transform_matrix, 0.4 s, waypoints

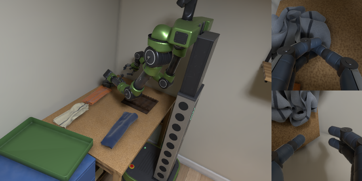R 563 -288 145, 75 0 -67, 67 0 75, 40, tips 0 -29 146, 12 28 146, -12 28 146. L 532 -149 65, 21 -76 -62, -95 0 -32, 0, tips 0 2 144, 12 0 145, -12 -3 147. Base. Camera -251 1121 939, 37 -77 -52, -86 -50 13
right matrix: -0.005 0.666 0.746 0.563 1.000 0.004 0.002 -0.288 -0.001 0.746 -0.666 0.145; gripper: 0.040; thumb: 0.000 -0.029 0.146; index: 0.012 0.028 0.146; middle: -0.012 0.028 0.146
left matrix: -0.240 -0.948 0.210 0.532 -0.652 -0.003 -0.758 -0.149 0.719 -0.319 -0.617 0.065; gripper: 0.000; thumb: 0.000 0.002 0.144; index: 0.012 0.000 0.145; middle: -0.012 -0.003 0.147
base: 0.000 0.000 0.000

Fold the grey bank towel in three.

left matrix: -0.251 -0.931 0.264 0.516 -0.722 -0.001 -0.692 -0.116 0.645 -0.365 -0.672 0.077; thumb: 0.000 -0.018 0.132; index: 0.012 0.016 0.136; middle: -0.012 0.016 0.136
